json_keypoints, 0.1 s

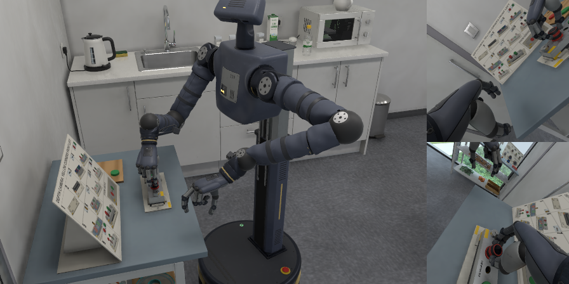R 480 39 79, 0 1 -100, 52 86 1, 21, tips 14 27 124, 23 63 126, 7 63 125, -10 43 56, -22 41 51. L 439 328 122, 34 10 -94, -89 36 -29, 66, tips 15 -6 125, 24 -87 125, 7 -87 125, -10 -40 66, -21 -39 59. Base. Camera 873 1213 897, -43 -77 -48, -87 50 -2
{"right": {"points": [480.0, 38.3, 198.9, 469.2, 21.7, 78.8, 490.6, 57.0, 79.1], "thumb": [14.4, 26.6, 124.3], "index": [23.4, 62.5, 125.6], "middle": [6.5, 63.1, 125.1], "ring": [-10.0, 43.1, 55.9], "little": [-21.8, 41.5, 50.6]}, "left": {"points": [398.3, 317.0, 234.2, 401.0, 343.7, 109.7, 477.2, 313.2, 134.2], "thumb": [15.3, -6.1, 124.5], "index": [24.1, -86.8, 125.4], "middle": [6.9, -86.8, 125.4], "ring": [-9.8, -40.1, 65.6], "little": [-21.2, -38.7, 59.4]}, "base": [0.0, 0.0, 0.000]}

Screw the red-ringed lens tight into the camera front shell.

{"right": {"points": [480.0, 38.6, 199.0, 472.6, 27.6, 79.1, 487.2, 49.6, 79.0], "thumb": [17.0, 46.6, 118.5], "index": [21.9, 53.6, 122.7], "middle": [5.5, 55.9, 122.1], "ring": [-10.4, 42.6, 56.2], "little": [-21.4, 41.5, 50.6]}, "left": {"points": [398.2, 317.8, 234.0, 400.9, 344.6, 109.4, 477.2, 314.0, 134.1], "thumb": [15.4, -6.4, 124.5], "index": [24.0, -86.2, 125.3], "middle": [6.8, -87.0, 125.4], "ring": [-9.8, -40.2, 65.8], "little": [-20.9, -38.7, 59.5]}}
